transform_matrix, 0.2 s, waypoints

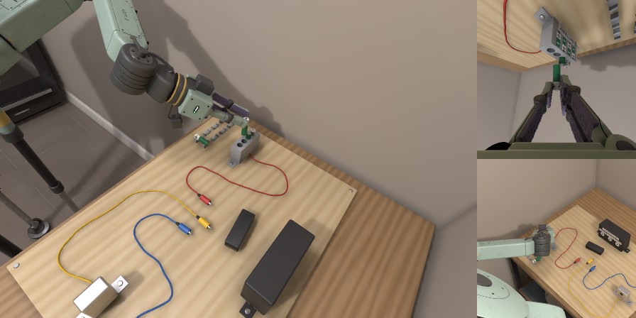R 801 -30 125, 85 8 -52, -14 99 -8, 13. Base. Camera 733 -494 530, 11 64 -76, 99 -6 9
matrix: -0.511 -0.138 0.849 0.801 -0.138 0.987 0.077 -0.030 -0.849 -0.078 -0.523 0.125; gripper: 0.013
base: 0.000 0.000 0.000

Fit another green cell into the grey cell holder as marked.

matrix: -0.501 -0.103 0.859 0.802 -0.054 0.995 0.087 -0.035 -0.864 -0.003 -0.504 0.105; gripper: 0.007
base: 0.001 0.000 0.000
